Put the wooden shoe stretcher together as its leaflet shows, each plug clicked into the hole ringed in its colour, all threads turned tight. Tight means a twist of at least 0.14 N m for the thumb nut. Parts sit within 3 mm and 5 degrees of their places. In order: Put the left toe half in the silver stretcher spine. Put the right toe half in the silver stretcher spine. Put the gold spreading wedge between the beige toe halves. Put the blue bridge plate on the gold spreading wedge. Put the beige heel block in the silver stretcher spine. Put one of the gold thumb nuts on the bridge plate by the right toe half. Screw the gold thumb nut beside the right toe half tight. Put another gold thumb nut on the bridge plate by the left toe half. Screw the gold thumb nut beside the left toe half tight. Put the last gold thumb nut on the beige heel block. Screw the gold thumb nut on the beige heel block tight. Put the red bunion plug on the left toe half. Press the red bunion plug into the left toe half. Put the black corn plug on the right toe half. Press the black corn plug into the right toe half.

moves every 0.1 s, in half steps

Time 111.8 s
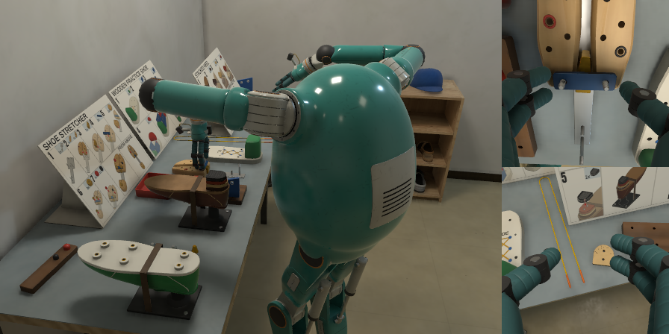C528 R526654697428563529537499593047t500467645i512532647m488532646e642615664 L458694624504600499521500598065t500542645i512460647m488460647e435609558

L500488500t500502500i500498500m500498500
L500474500
L500468500
L500472498
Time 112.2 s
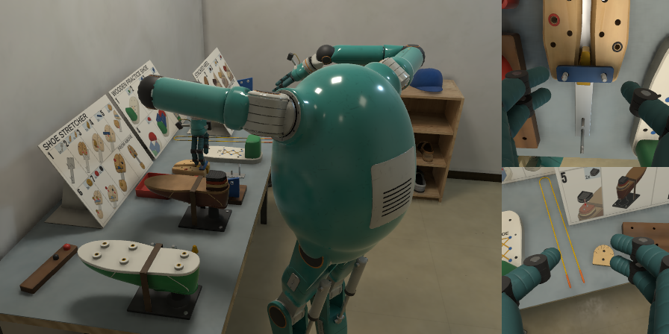C528 R526654697428563529537499593047t500467645i512532647m488532646e642615664 L458689624504600499521500598068t500544645i512458647m488458647e434607557

L500484500
hold
L500500500
hold
L500496500500502502500
